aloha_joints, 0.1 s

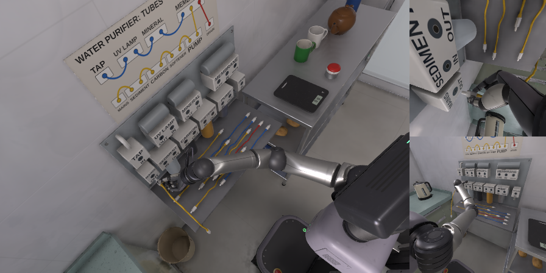R joints 72 -5 126 70 46 63 20, 617 237 996, 71 70 2, -6 9 -99, 2, tips 11 30 104, 13 52 105, 6 38 52, -8 37 46. Torso joints 671. Base. Camera 211 270 1786, 43 -31 -85, -75 -65 -15
[1.261, -0.093, 2.201, 1.218, 0.799, 1.102, 0.348, 0.03, 0.011, 0.030, 0.104, 0.013, 0.052, 0.105, 0.006, 0.038, 0.052, -0.008, 0.037, 0.046, 0.671, 0.000, 0.000, 0.000]

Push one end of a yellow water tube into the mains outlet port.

[1.304, -0.103, 2.178, 1.131, 0.853, 1.054, 0.313, 0.00, 0.013, 0.038, 0.102, 0.014, 0.042, 0.102, 0.006, 0.038, 0.052, -0.008, 0.036, 0.047, 0.672, 0.000, 0.000, 0.000]
